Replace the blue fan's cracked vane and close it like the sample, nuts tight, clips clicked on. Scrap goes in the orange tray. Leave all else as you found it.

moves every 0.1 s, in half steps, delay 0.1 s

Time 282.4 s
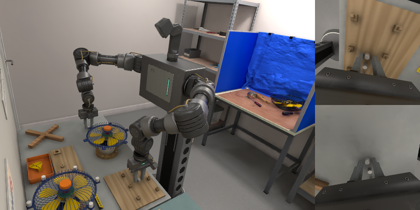C524 R405689544500600500582500557028e384587591 L496687438500600500417500444027e536583408

hold
R498500499500500500472 L501500498500500500472
R500500500
hold
hold
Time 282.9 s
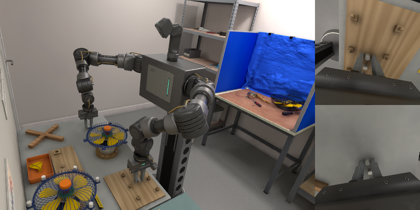C524 R406689544500600500582500557014e384587591 L496687438500600500417500444014e536583408

hold
hold
R500474500500498500500 L500474500500498500500
R500442497500496500500 L499446502500494500500
R503408490500486500500 L493414512500486500500
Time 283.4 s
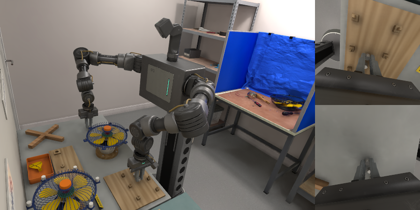C524 R405684544500600500582500558014e384583592 L496682438500600500418500442014e537580408

R510386477500478500500 L486394525500478500500
R517378458500472500500e515410471 L476384542500472500500
R523384437500470500500 L465390559501470498500e460414535
R530400415503468500500 L454406576501468498500e439422547
R535420398503468500500 L446424590501468498500e423438554
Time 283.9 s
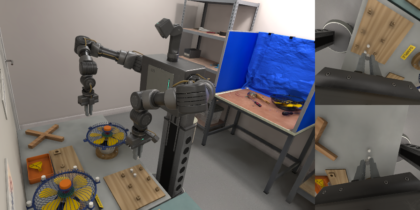C524 R410655532500600500566500575014e388563583 L489655451500600500434500425014e531560414

R541452385500470500500 L440454601501470498500e410458562
R544478380498470499500 L438480604500470500500
R540504392498474499500 L445504594500474500500
R533518412498478499500 L456518577502478501500
R519530446499486502500 L473528545502486501500
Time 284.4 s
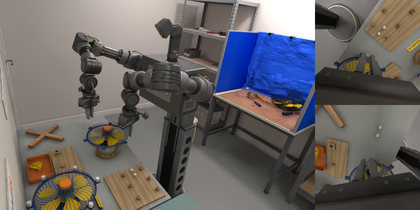C524 R420651505501600501546499589014e397559556 L475651474501600500454500411014e508556430

R508532476 L489530517
R504522495 L499522502500498500500
R502510501 L500510500
hold
R499500502 L502500501
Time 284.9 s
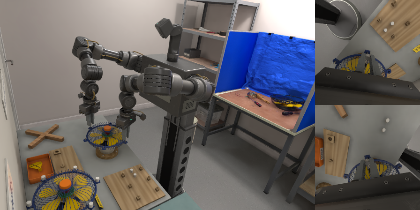C524 R421655502500600500543500590014e398562553 L474655476500600500457500410014e505559431

hold
hold
hold
R500502500 L500502500
L502504501
R502506501 L502506501
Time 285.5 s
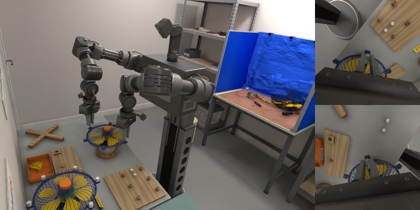C524 R421656502500600500543500590014e398562553 L474656476500600500457500410014e504560431

R500510500 L500510500
R500514500 L500514500
R500514500 L500514500
R500512500 L500510500
R500508500500500500510 L500506500500500500510
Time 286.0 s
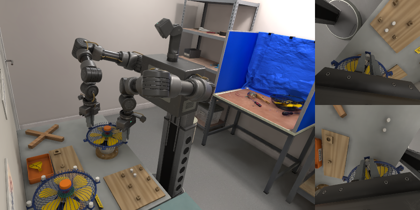C524 R421659502500600500543500590014e398565552 L474658476500600500457500410014e504562431

R500502500500500500507 L500504500500500500507
hold
hold
L502498501
R502494501 L502494501
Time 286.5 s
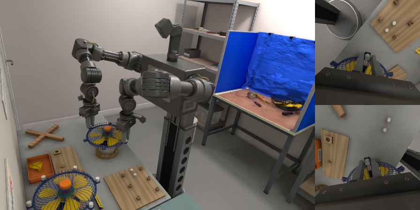C524 R421659502500600500543500590021e398565552 L474659476500600500457500410021e503563431

R502488501 L500488500
R500484500 L500484500
R500484500 L500482500
R500488500 L500486500
hold
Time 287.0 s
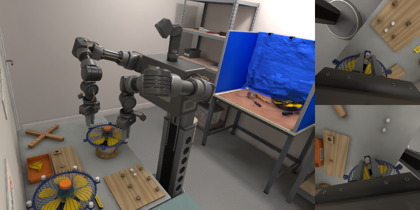C524 R421655502500600500543500590021e398563553 L474655476500600500457500410021e504560431

R500498500
R500500500500500500479 L500500500500500500479
hold
L500500500
hold
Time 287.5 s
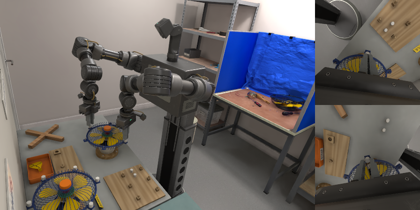C524 R421655502500600500543500590001e398563553 L474655476500600500457500410000e504560431

hold
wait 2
R500502500 L500502500
L500504500
R500506500 L500508500
R500510500 L500510500
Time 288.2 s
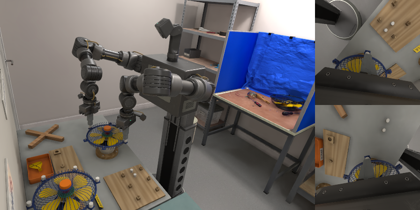C524 R421656502500600500543500590000e398563552 L474656476500600500457500410000e504561431

R500514500e500502497 L500510500
R500514500 L500512500
R500518500 L500516500
R500522500 L500520500
R500526500 L500522500
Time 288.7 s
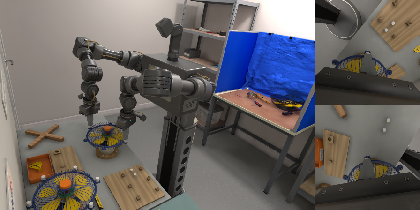C524 R421657502499600500543501590000e398563552 L474657477500600499457499410000e504561431

R500528500 L501524498
R500528500 L500524500
hold
hold
R499506502 L500498497e506490499
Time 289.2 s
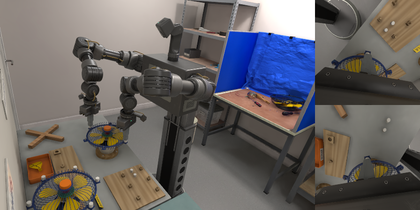C524 R421657502498600499543501590000e398563552 L474657477499600499457499410000e504561431

R497484508 L506474489504504498500
R488462536500510497500 L524456455501516498500
R482448569498522499500 L548454421500528500528
R476466600500530500500 L562484399500536500500
R470494611500532500528e467496606 L564520393500538500500e601518431
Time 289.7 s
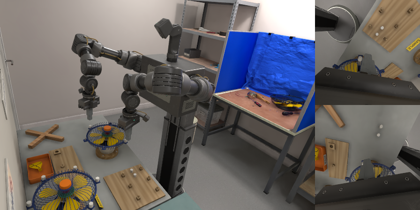C524 R418649514500600499554501584000e394559565 L482650463500600500442500418003e519556422

R464532606501532498500e466518600 L552566406500538500500e575546444
R465560594501532498500 L536596427500536500500e544570459
R475588572501530498500 L524604453498534499500e520574470
R485600549500530500500 L515592474498528499500
R492594530502526501500 L507568488499520502500
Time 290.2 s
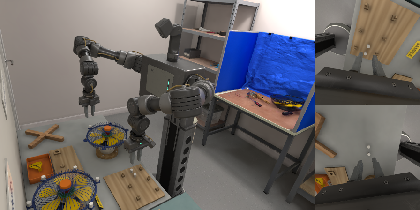C524 R411668536500600500577500564028e386570584 L491673446501600500420501440028e530571412

R498578516502520501500 L502546497499512502500
R500558507500514500500 L501524498
R500538503500508500500 L500510500
R499520502500504500500
R500508500
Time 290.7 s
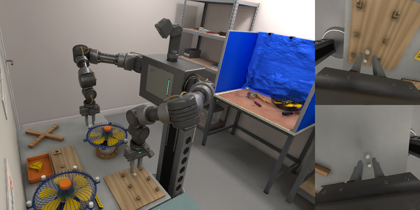C524 R410679537500600500583500556028e385580584 L491677446500600500418500443028e530576411

hold
hold
L500502500
R500500500
hold
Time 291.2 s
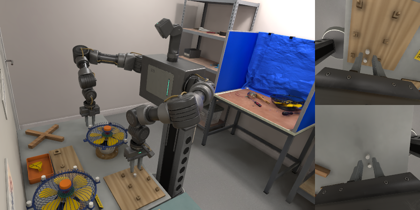C524 R410679537500600500582500557028e385581584 L491678446500600500418500443028e530576411

hold
R500524500 L500522500
R502544501 L500542500
R500548503e500528490 L500548500
R498536499 L498536499
R500522500 L500522500
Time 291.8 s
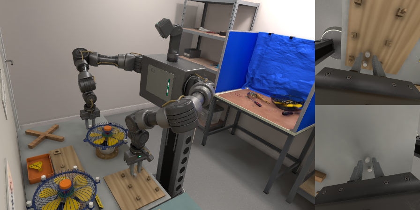C524 R410687537500600500582500557028e385586582 L491685445500600500418500443028e528583411

R502512501 L502512501
hold
hold
R500500500500500500472 L500500500500500500472
hold
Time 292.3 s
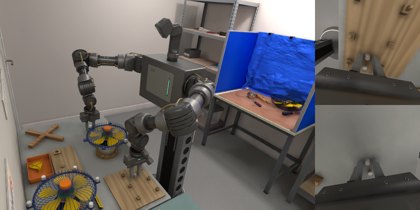C524 R410689537500600500582500557028e385587582 L491687446500600500418500443027e528584411

hold
hold
hold
hold
R500474500500502500500 L500474500500502500500
R501444498500504500500 L500442500500504500500
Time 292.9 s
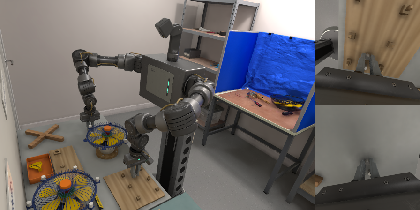C524 R410688537500600500583500556014e385586582 L491686446500600500417500444014e528583411

R505408496500514500500 L493406502500514500500e510424503
R514386495500522500500 L484386508501522498500e503408512
R523374490500528500500 L467376513501528498500e492404524
R535374481500530500500 L448380518500530500500e480408533
R561396466501532498500 L422406526500532500500e453430545
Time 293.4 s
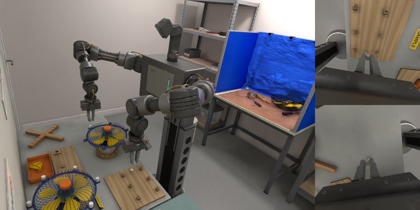C524 R415660535500600499592501540014e387567583 L485658448500600500408500460014e528561415

R587420453501532498500 L398432535500532500500e428448558
R603456441501532498500 L380466541500530500500
R609484437501530498500e547472380 L376490543500528500500
R600508446501526498500 L391510537500526500500
R581520457500522500500 L413520531502522501500
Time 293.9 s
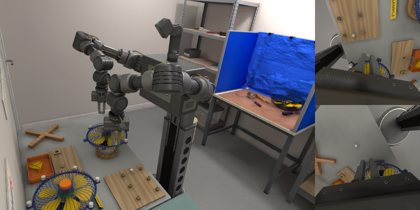C524 R436649523500600500599500516014e397556559 L459649457501600500401501483014e506556431

R551528473498514499500 L448530518500514503500
R521530489498506499500 L478532509
R506522499 L496524502
R500510500 L498512499
L501504498500500500500
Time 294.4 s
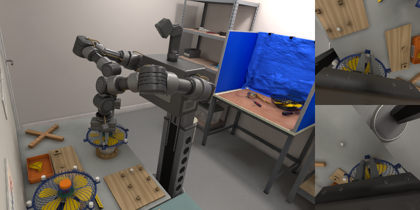C524 R445655518500600500600500508014e400561550 L450655460500600500400500492014e500560435

hold
hold
R500500500
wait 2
R500502500 L500502500
R500504500 L503504500
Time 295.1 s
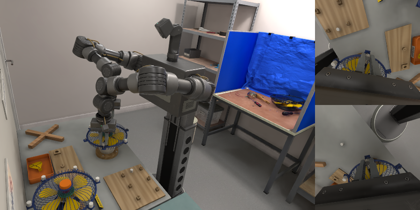C524 R445655518500600500600500508014e400561550 L450655460500600500400500492014e500561435

R500508500 L503508500
R500510500 L500510500
R500512500 L500512500
R500512500 L500512500
R500512500 L500512500
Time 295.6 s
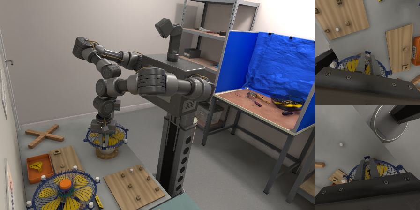C524 R445658518500600500600500508014e400563549 L450658460500600500400500492014e500562434

R500508500500500500510 L498508499500500500510
R500504500500500500507 L500504500500500500507
hold
hold
L500498500
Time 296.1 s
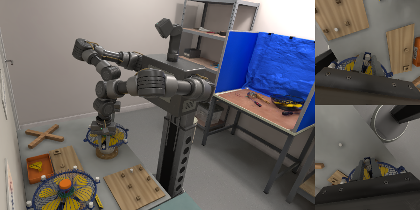C524 R445659518500600500600500508021e399564549 L450659460500600500400500492021e499563434

R500494500 L500494500
R500488500 L500488500
R502482501 L500482500
R502482501 L500482500
R502488501 L500488500
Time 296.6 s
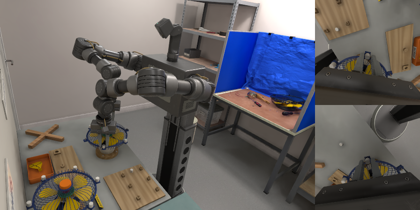C524 R445656518500600500600500508021e400562550 L450656460500600500400500492021e500561435

R501494498
L500498500
hold
R500500500500500500479 L502500501500500500479
hold
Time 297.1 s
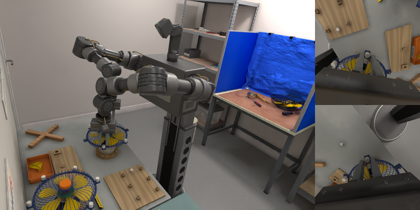C524 R445655518500600500600500508021e400561550 L450655460500600500400500492021e500561435

hold
hold
hold
hold
L500500500
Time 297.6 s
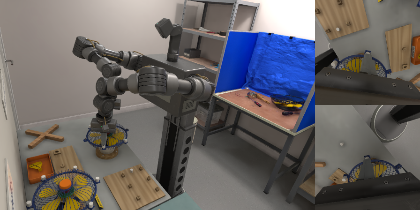C524 R445655518500600500600500508000e400561550 L450656460500600500400500492000e500561435

R500502500 L500502500
R500504500 L500504500
R500508500 L500508500
R500510500 L500510500
R500510500 L500512500
R500510500 L500516500
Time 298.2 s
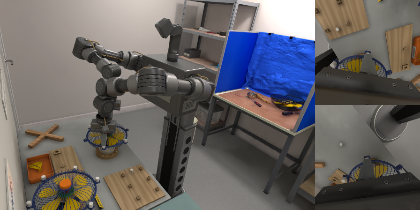C524 R445657518500600500600500508000e400562549 L450657460500600500400500492000e500562435

R500514500 L500520500
R499518502 L500526500
R499520502 L500530500
R497522500 L500530500
L500532500
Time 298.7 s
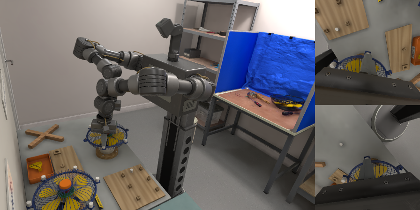C524 R446657518499600499600501508000e400563549 L450657460499600499400499492000e500562434

hold
hold
R497500500 L500508500e496498505
R492478504501498498500 L507486498e507480500
R463460515501490498500 L536464492501490498500
R434452527500480500500e472460582 L574448489500478500500
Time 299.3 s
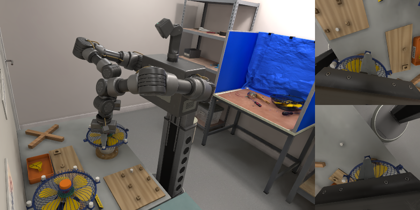C524 R442653519500600500599500511000e399560553 L452654459500600500401500490000e502559433

R412468539500472500500e462480602 L608460484500470500500
R399494543500468500528e462500605 L620484479500468500528
R398532538500468500500e464532586 L618516475501468498500
R408562531500468500500 L607544476501468498500
R443590519502468501500 L578576484501470498500
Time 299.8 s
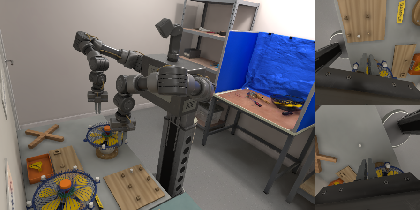C524 R421653528501600500594500533020e389562576 L477651455500600500406500466022e523558419

R474602511502468501500 L547598491501470498500
R495598504499472502500 L521600496500474500500e491574485
R500580500499478502500 L507586498500478500500
R500556500499486502500 L500560500498486499500
R500538500500492500500 L500540503500492500500
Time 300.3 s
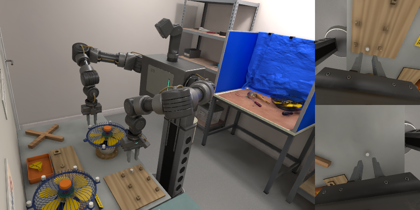C524 R415676529500600500584500555028e387579575 L486673453500600500416500445028e522575415

R502520501e502508491 L500520503
R503508500e501500496 L502508501500498500500
L501502498
hold
hold
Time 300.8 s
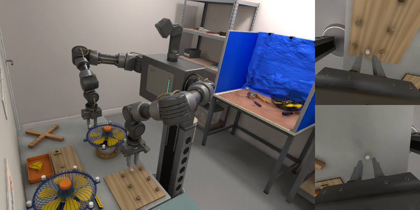C524 R415679529500600500582500557028e387580574 L486677453500600500418500443028e522577415

hold
hold
R500524500 L500524500
R500544500 L497544500
R500550500 L497548500
